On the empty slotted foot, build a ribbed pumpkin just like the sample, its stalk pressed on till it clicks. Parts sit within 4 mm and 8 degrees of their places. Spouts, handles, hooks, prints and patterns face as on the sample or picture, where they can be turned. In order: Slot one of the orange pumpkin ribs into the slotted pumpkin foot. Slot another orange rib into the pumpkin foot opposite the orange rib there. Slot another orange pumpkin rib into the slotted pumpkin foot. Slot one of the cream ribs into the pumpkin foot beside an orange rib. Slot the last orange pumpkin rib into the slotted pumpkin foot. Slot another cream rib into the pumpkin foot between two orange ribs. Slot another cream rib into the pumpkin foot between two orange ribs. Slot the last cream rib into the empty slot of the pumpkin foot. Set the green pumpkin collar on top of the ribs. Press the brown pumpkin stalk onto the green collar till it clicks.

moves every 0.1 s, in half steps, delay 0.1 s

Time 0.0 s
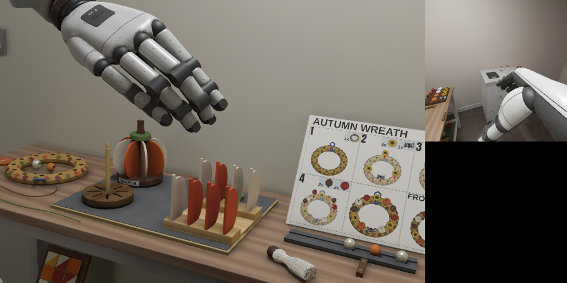C516 R495533429560579510546477414136t521485675i530648677m506649678r482650673l460647646e358479385

hold
B504498500
B514494500
B528488500
B541483500
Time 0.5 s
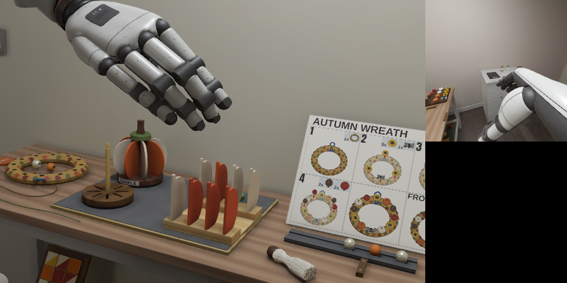C516 R497533431560579511546477414136t521485675i530648677m506649678r482650673l460647646e360479387

B549480500
B553478500
B552478500
B547480500
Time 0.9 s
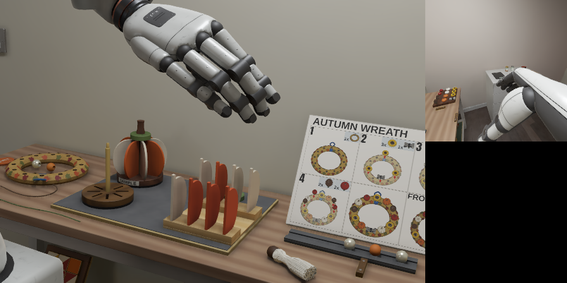C516 R516533447560579510546477414136t521485675i530648677m506649678r482650673l460647646e377479401

B539484500
B527489500
B513494500
hold
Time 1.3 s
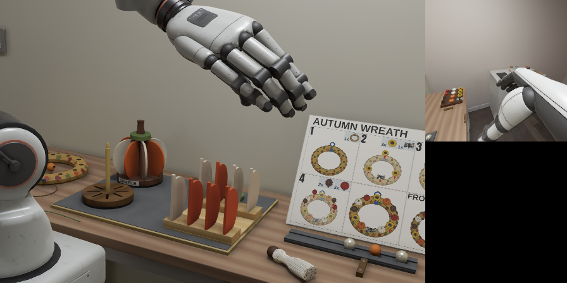C516 R529534458560580510546477414136t521485675i530648677m506649678r482650673l460647646e391479413

hold
hold
hold
hold
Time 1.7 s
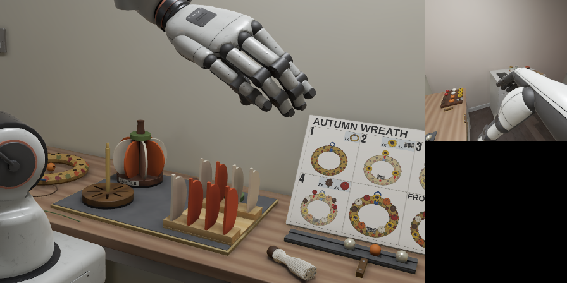C516 R528533457560579510546477414136t521485675i530648677m506649678r482650673l460647646e391479413

hold
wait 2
Ri498500500m500486500r500495501
Ri495500500m500451489r500467498l501482507
Ri493500499m502422457r502419471l506440504
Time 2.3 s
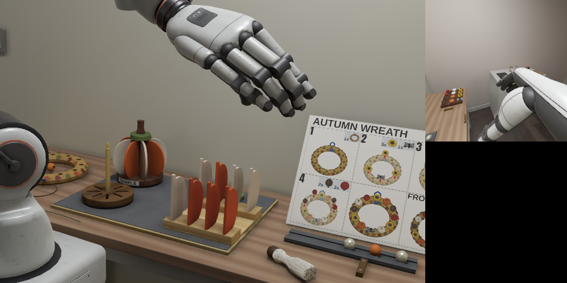C516 R528533457560579510546477414136t521485675i529649677m506641678r482646673l460647646e392479413

Ri494500499m503432436r503417436l510412472
Rm503464447r503448427l508431436
Rr501486451l503469440
Rm500497490r501499482l501498466
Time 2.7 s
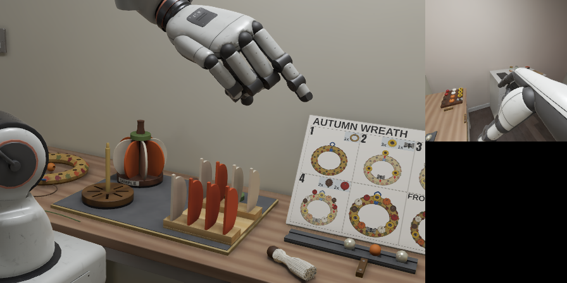C516 R528533458560579510546477414100t521484675i522648676m508562614r485557604l470553605e392479413

Rm500500493r500501496l501501493
Rr500500498l501500497
R500502504499500502500t500504501i500489502l500501497
R501510518498498506500t500509501i500483502r500500499l500501497
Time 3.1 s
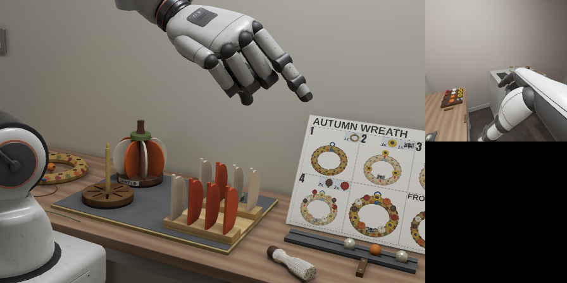C516 R528533458560579510546477414100t521484675i522648676m508562606r486557595l470554587e392479413

R503522536494494509500t500511501i500482501
R503538557491490516500t500513500i500487500
R505548573488490519500t500512500i500487500
R505554584487488523500t500513500i500486500
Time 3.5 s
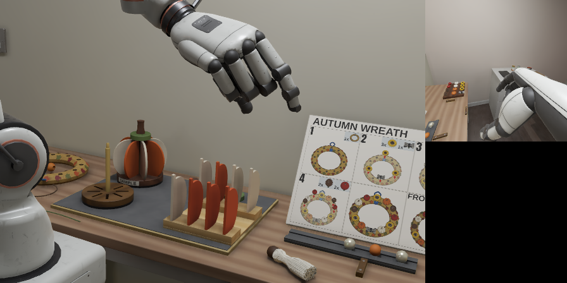C516 R528540467552585508552476418074t522499677i522627678m508562606r486557594l469555585e398476416

R504556586488486523500t500513500i500487500
R501558587488486523500t500512500i500488500
R500558584489486521500t500511500i500488500
R502556585491484522500t500511500i500489500
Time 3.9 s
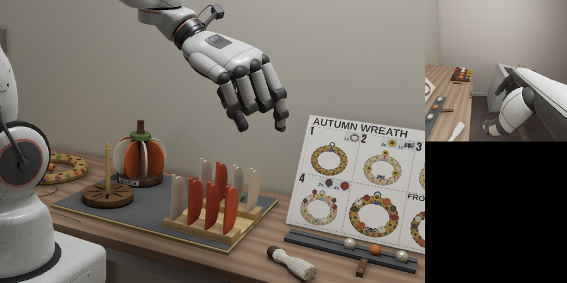C516 R527553485537593502562477425051t522514677i522610678m508562606r486557594l469555585e415470428

R500556584490484524500t500511500i500489500
R500556584490482524500t499510500i499489500
R502558585490482524500t499510500i499489500
R500556584491482522500t500511500i500489500
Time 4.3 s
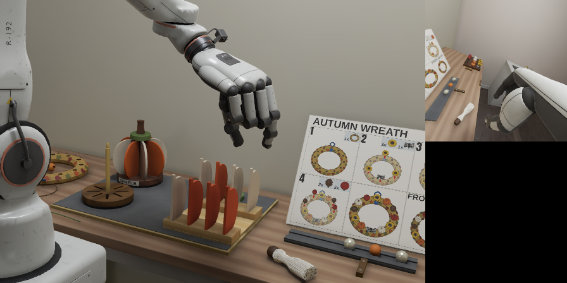C516 R526565503521598497574482435031t521527677i522597678m508562605r486557594l469555585e428469444

R499554582491484522500t500511500i500493500
R501548572492486519500t500511500i500495500
R501540556496488516500t500511500i500496500
R499526539498492510500t501500500i501498500
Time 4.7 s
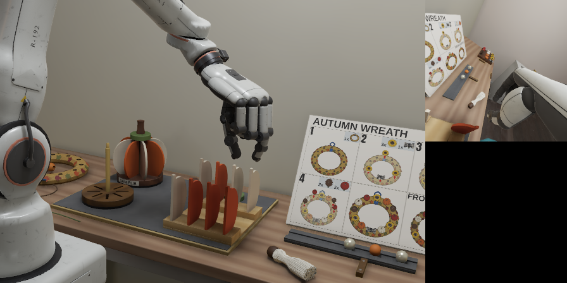C516 R525577519506599489582489444013t521540677i522588678m508562605r486557594l469555585e439472461

R500514522500494504500t501503499i502492499m500500498r500500498l501500498
R501506509t500502500i500499500m499500500r501500500l501500500
R500500500502500501500t500505500m500500501r500500501
Rm500500501r500500501
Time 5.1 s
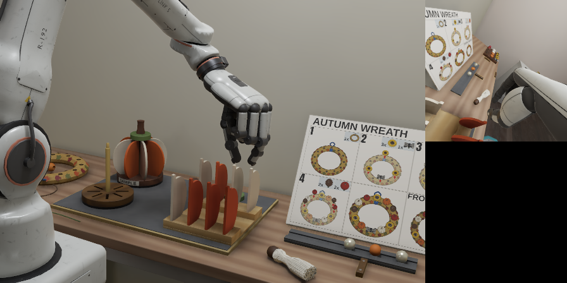C516 R525581524503599488585491447007t522544676i523583678m508562605r486557593l470555584e442474466

Rt500502499i500498499l500500499
Rt499502500i499501500l500500499
hold
Rt500501501
Rl500500501
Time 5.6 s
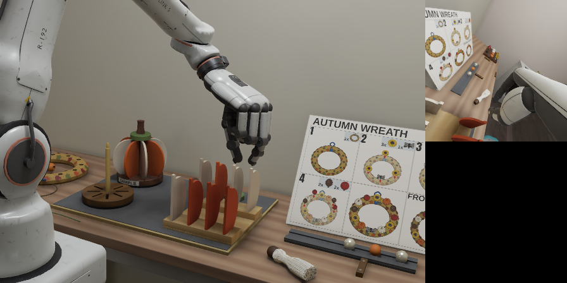C516 R525580524503599489584492447004t521548676i522584678m508562606r486557594l470555584e442474466

hold
hold
R499496497
hold
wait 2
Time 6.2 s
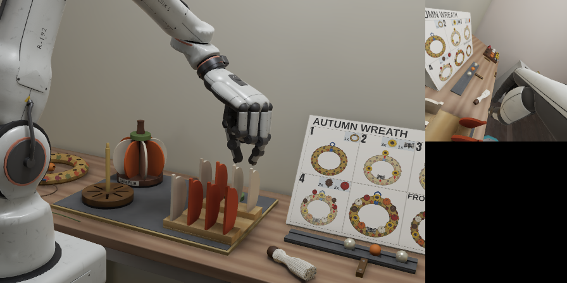C516 R525580524503599489584492447004t521548677i522584678m508562606r486557594l469555585e442474466

R496508505499500502500
R493518512496498505500
R489534526493496508500
R488544536490496509500
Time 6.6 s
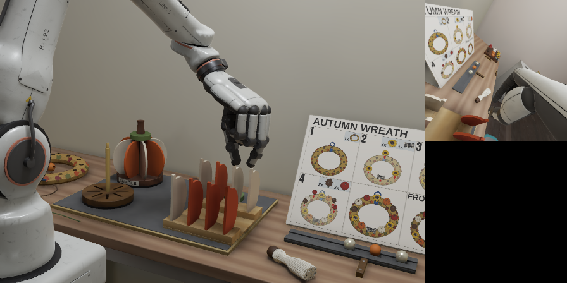C516 R524583526501599486585492448004t521548677i522585678m508562606r486557594l469555585e443475468

R486548533488496508500
R488544523491494505500
R493534512497496503500
R497524503
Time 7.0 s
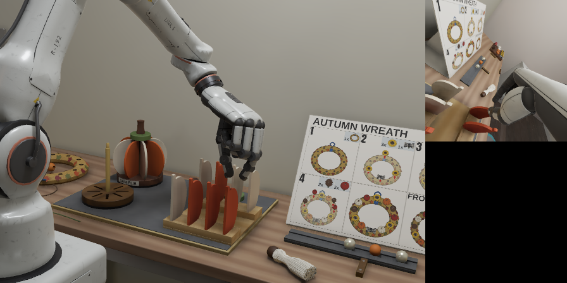C516 R521593532496598478587493452004t521548677i522584678m508562606r486557594l469555585e447480478

R498512499
hold
hold
hold
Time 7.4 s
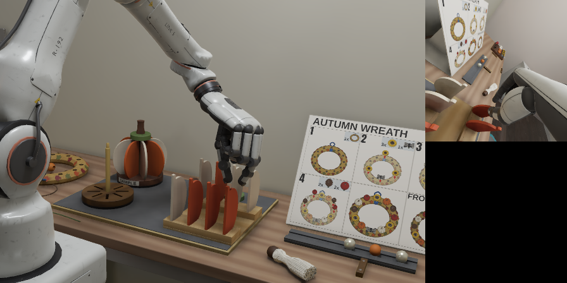C516 R521595532496598479587493452004t521548677i522584678m508562606r486557594l469555585e448482480

hold
R498510495
R499524491
R498534488
R498536488t500504500i500498500
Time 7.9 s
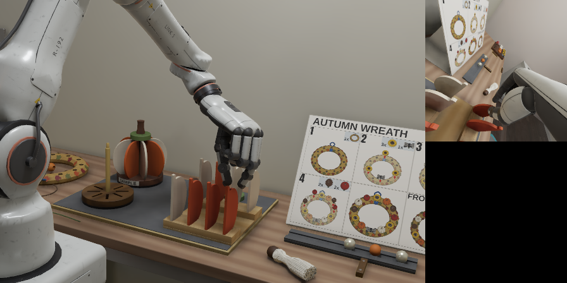C516 R520598532496598479587493452004t521548677i522584678m508562606r486557594l469555585e448482480

R497528492t500506500i501495500
R498518495t500506500
R500508496t500506500i501495500
Rt500506499i500495500
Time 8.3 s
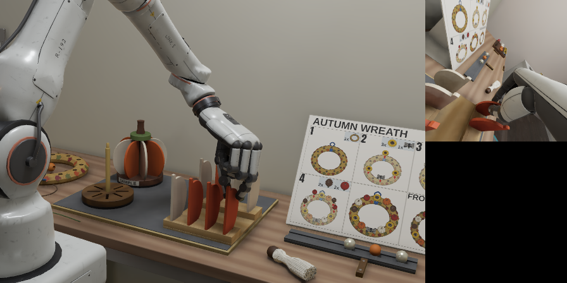C516 R520604530496598479587493452000t522553677i523581678m508562606r486557594l469555585e450483482

Rt500502499i500499499
Rt501506497i501494497m501500498r500500498l501500498
Rt501512496i502488496m501499495r500500496l501501496
Rt501515495i502485495r500500496
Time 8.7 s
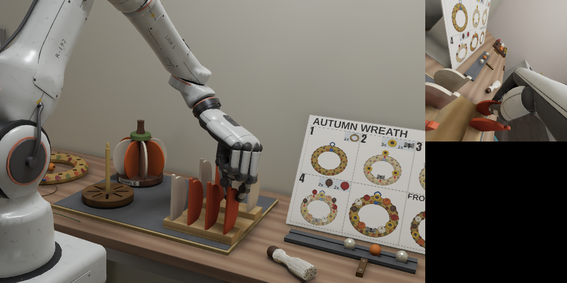C516 R520605530496598479587493452000t521555677i523579678m509562605r486557594l470555585e450483482

Ri502486495m500500495r500500496l501501496
Ri502486495m500500495r500500496l501501496
Rr500500496
R499486497m500500496r500501496l500501497
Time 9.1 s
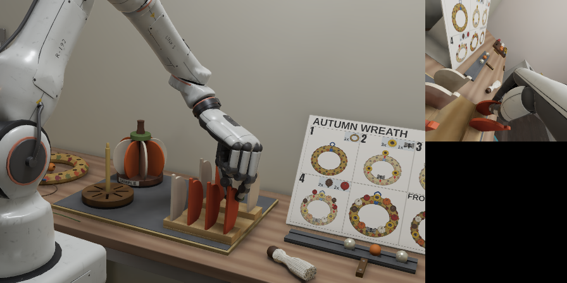C516 R520605530496598479587493452000t521556676i523578678m509562599r486557588l470557579e450483482

R499474497m500500496r500501496l500501497
R498466499502498501500
R499464502500494500500m500500496r499501496l500501497
R499460508501484498500
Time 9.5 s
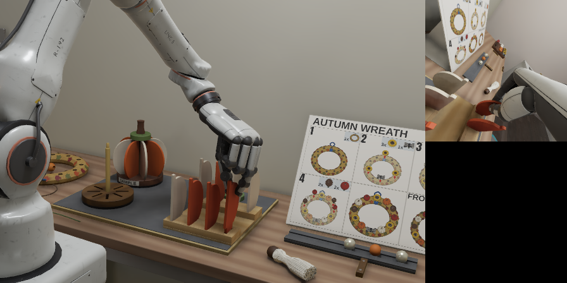C516 R520600530496598479588494452000t521556676i523578678m509562594r486558584l470558575e448482480

R498456516502474494500m500501497r499501497l500501497
R492460519501468492500m500502498r500502498
R489466521501464492500
R489472521503464493500
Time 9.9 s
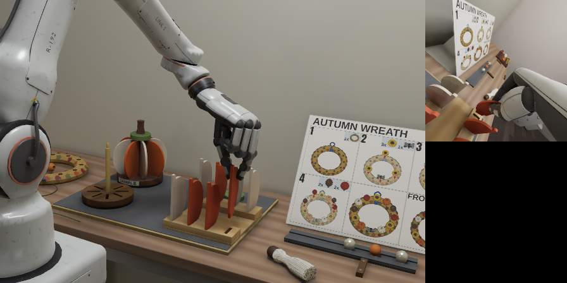C516 R520592533503598480594491468000t521556676i523578678m509563591r486559580l469559572e444478474

R488474519503464493500m500501499r499502499
R484476517503464493500
R482478518503464493500
R480478518503464493500
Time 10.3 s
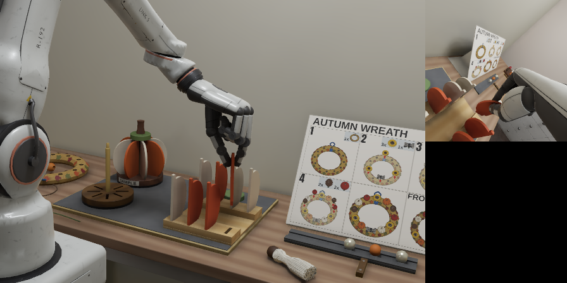C516 R518587538513598483599486495000t521556676i523578678m510564590r485561579l469559572e438473466

R478478517502464494500
R474480515502464494500
R472482515502464494500
R471482514504464495500
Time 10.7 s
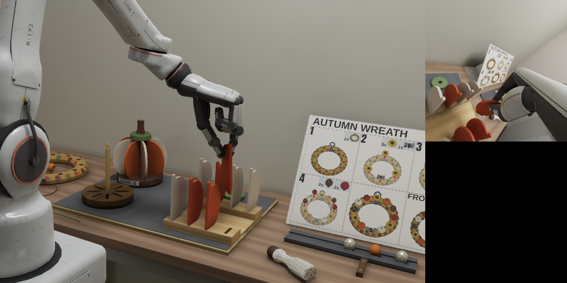C516 R513582543522597489596481522000t521556676i523578678m510565589r485561579l469559572e433471457

R469482513504464495500
R466484514504464495500
R462486513503464497500
R461486512502464496500
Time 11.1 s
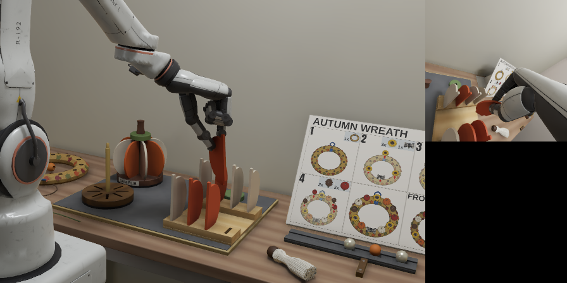C516 R507579547528596498585476547000t521556676i523578678m510565589r485561579l469559572e429469448

R459486511502464496500
R456488512503464497500
R452490511503464497500
R451492508501464498500
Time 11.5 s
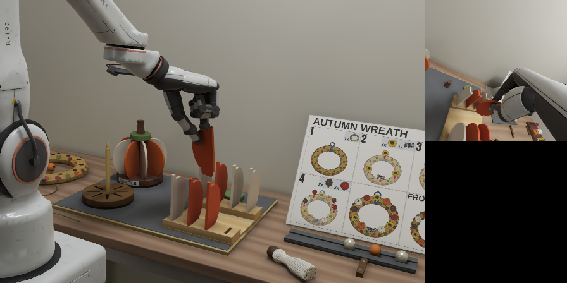C516 R497576550531595507568473568000t521556676i523578678m510565589r485561579l469559572e425468439

R449494509499464497500
R447494509499464497500
R445496508498462499500
R445498508498462499500
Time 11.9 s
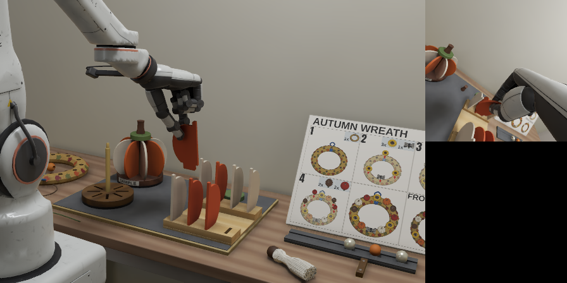C516 R486575552531594514546472584000t521556676i523578678m510565589r485561579l469559572e421469431

R443500507498464499500
R441502508496464498500
R441504508496464498500
R441506506496464500500
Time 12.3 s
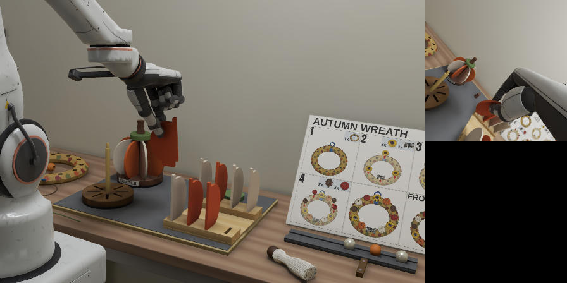C516 R473575554528594520520473594000t521556676i523578678m510565589r485561579l469559572e419470427

R441508506494462500500
R441510506494462500500
R441512506494464500500
R443512507494464500500
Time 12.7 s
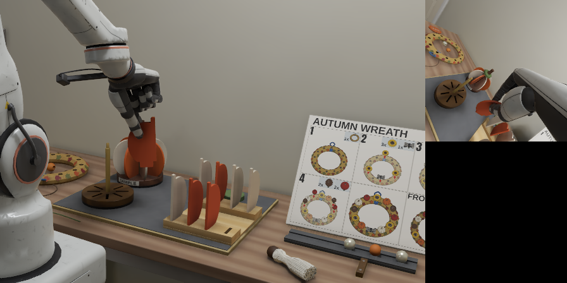C516 R459577556524594523493478597000t521556676i523578678m510565589r485561579l469559572e419470426

R443514507494464500500
R445518508493464501500
R445520508491464501500
R449522509491464501500
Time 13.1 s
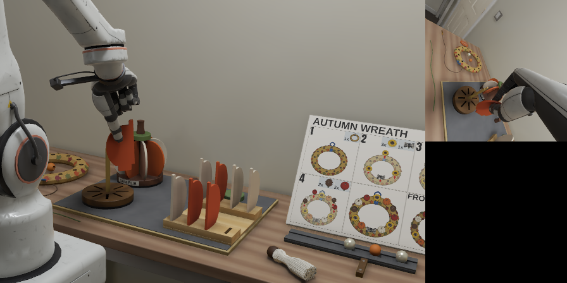C516 R446581557519595524466483593000t521556676i523578678m510565589r485561579l469559572e421469430

R449524509493462501500
R452532513493462501500
R457534515493464501500
R463540517494466504500
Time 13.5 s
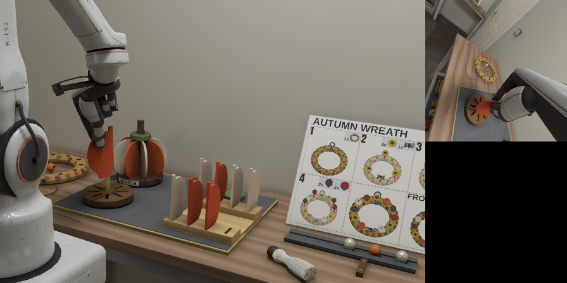C516 R434587558513597522442489580000t521556676i523578678m510565589r485561579l469559572e425468439

R472542521494470504500
R489538521497480503500
R502528520499490502500
R506514511501496503500
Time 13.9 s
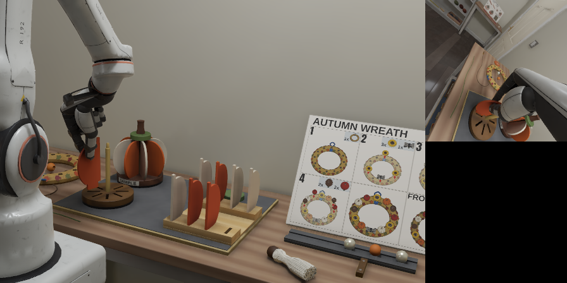C516 R428596562508598520425492566000t521556676i523578678m510565589r485561579l469559572e429470454

hold
hold
hold
hold
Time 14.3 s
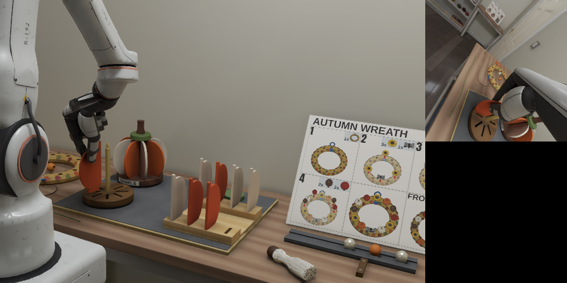C516 R428597564506598520424491565000t521556676i523578678m510565589r485561579l469559572e430470457

hold
hold
R507504505
R513508512501500503500
R511510511
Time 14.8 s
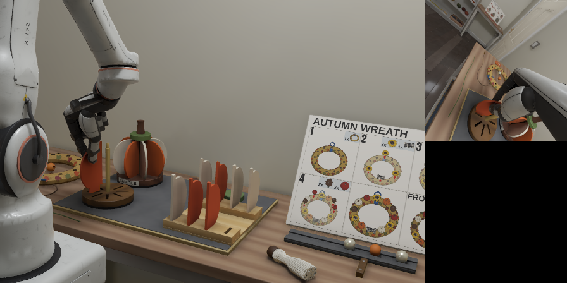C516 R429598565506598520424491565000t521556676i523578678m510565589r485561579l469559572e431470458

R507510505
R502510501500500500500
R501510498
R501510498
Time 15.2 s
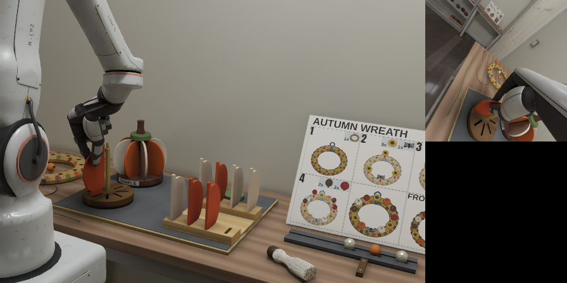C516 R430601566505598520425490565000t521556676i523578678m510565589r485561579l469559572e432472462

R501510498
hold
hold
hold
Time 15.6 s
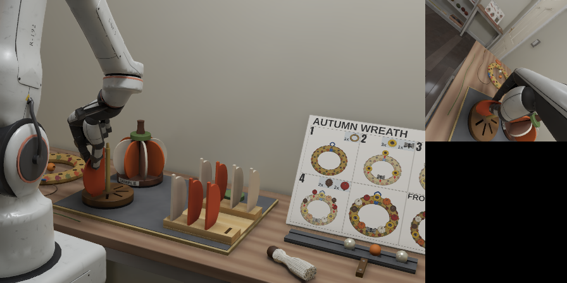C516 R430602566505598521425490565000t521556676i523578678m510565589r485561579l469559572e433472463

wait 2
R501506498
R501512498
R501512498
R501506498
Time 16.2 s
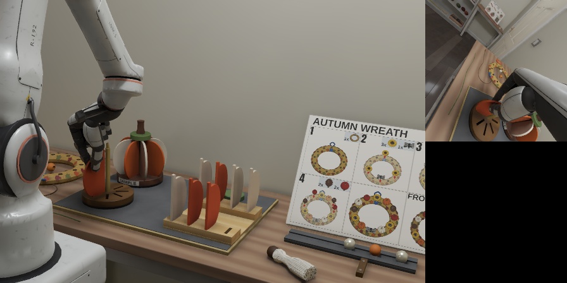C516 R430604566505598520425490565000t521556676i523578678m510565589r485561579l469559572e433472464

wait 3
Rt501507498i501493498
R501496498t499500500i500499500l500500501
Rt500499500i500501500l500500501
Rt500498500i500501500l501500500
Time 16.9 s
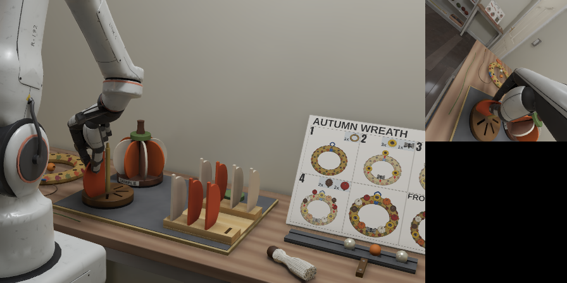C516 R430605566505598521425490565000t521555677i523579678m510565589r485561579l469559572e433472465

Ri500502500l501500500
Rt500498500i499503500
Rt500495500i499506500m500497504r501497504l501498503
Ri499504500m500499505r501496505l501497505
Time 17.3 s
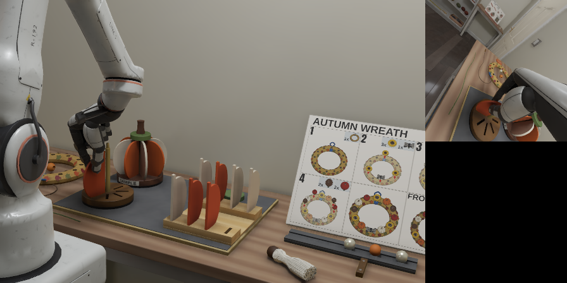C516 R430605566505598521425490565000t521553677i523581678m510565589r485561579l469559572e433472465

R500486496m499498510r500497509l501497508
R499472491i500501500m499499506r500499505l500500505
R505466489m500500503r500500503l501500503
R513468490m500500503r500500503l501500502
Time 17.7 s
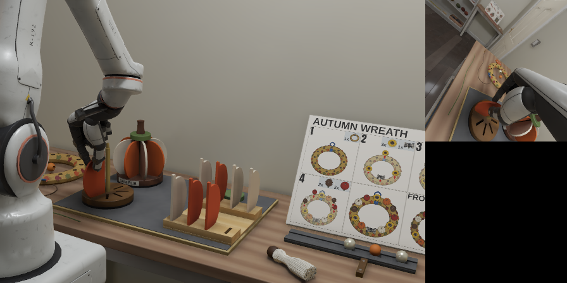C516 R430602566505598521425490565004t521549677i522585678m509562598r486557587l469556580e432472462

R529466488497496501500m500500503l501500502
R545462486496494500500r500500503l500500502
R570458483491492501500m500500503r500500503l500500503
R587458482486490503500m500500503r500500503
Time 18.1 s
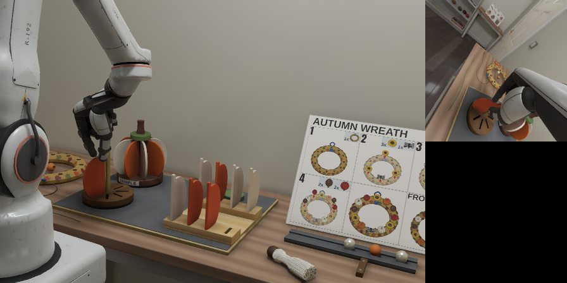C516 R435595563505598520423491563004t521548677i522585678m509562601r486557590l469556582e432471458

R601470480480492507500m500500503
R606486478475494509500m500500502l501499501
R608502473474494511500r500500501
R607510470476494512500
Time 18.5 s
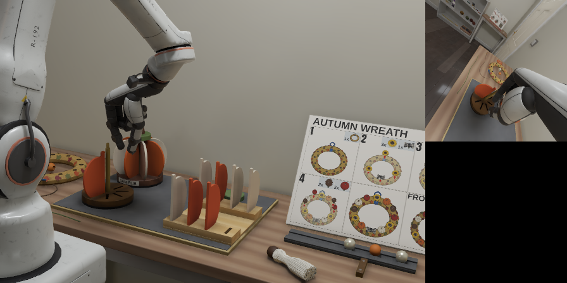C516 R455588559499600507420495559004t521548677i522585678m509562605r486557593l469556584e440473463

R604514467480494511500
R604516462482494512500
R601518459484494508500
R599516458486492507500
